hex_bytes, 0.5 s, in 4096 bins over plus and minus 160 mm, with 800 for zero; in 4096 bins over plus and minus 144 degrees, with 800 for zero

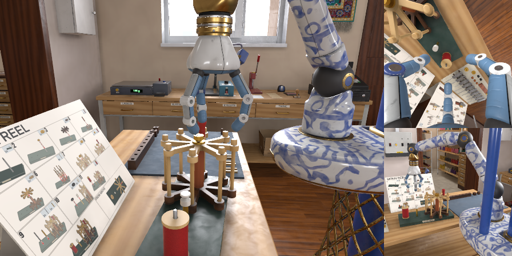R 35 126 471, -1 100 -1, 30 -1 -95, 74, tips 0 -45 146, 39 22 146, -39 22 146. Base. Camera 405, 0 28 96, 100 0 0

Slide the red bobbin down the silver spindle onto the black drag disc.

C7161776F80080080079B800800800800800800800800800800800800
